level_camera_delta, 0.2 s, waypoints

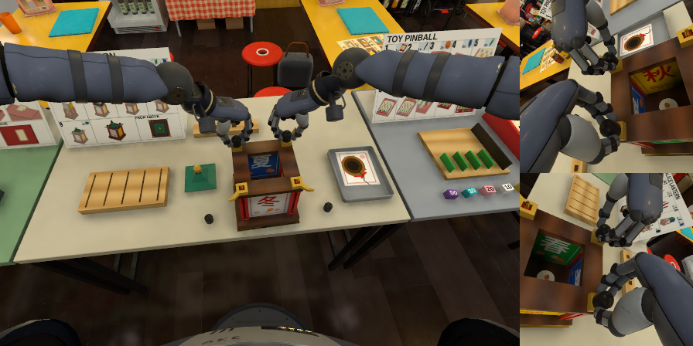R 71 477 438, 0 100 0, -97 1 24, 18, tips 14 31 124, 24 64 125, 6 64 124, -10 43 56, -22 42 51. L -59 477 421, -1 100 0, -86 0 -50, 17, tips 15 -30 124, 24 -61 126, 6 -62 125, -10 -43 56, -22 -41 51. Base. Head 0 56. Camera 696, 0 83 56, 100 0 0

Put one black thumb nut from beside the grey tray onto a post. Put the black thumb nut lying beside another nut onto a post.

R500500500500526500485t502510498i499495499m500495498r500500500l501499501 L501500500500527500485t500487496i499507498m500505497r500500500l501501501 B500500500
